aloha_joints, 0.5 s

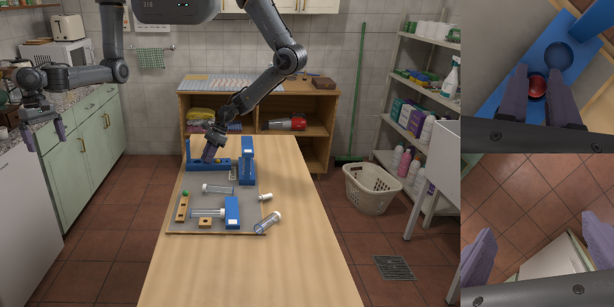R joints 7 -3 9 96 24 -100 77, 475 -299 244, 8 12 -99, 94 -34 4, 94. L joints 22 42 -125 98 38 -33 -137, 125 139 56, 35 -36 -87, -71 -70 0, 23. Torso joints 713. Base. Camera 1289 480 687, -88 -18 -45, -20 98 0
[0.382, 0.734, -2.175, 1.702, 0.655, -0.579, -2.386, 0.24, 0.128, -0.044, 0.161, 1.676, 0.418, -1.746, 1.349, 1.00, 0.713, 0.000, 0.000, 0.000]

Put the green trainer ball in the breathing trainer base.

[0.387, 0.747, -2.176, 1.725, 0.660, -0.587, -2.395, 0.40, 0.128, -0.045, 0.161, 1.676, 0.418, -1.746, 1.349, 1.00, 0.713, 0.000, 0.000, 0.000]
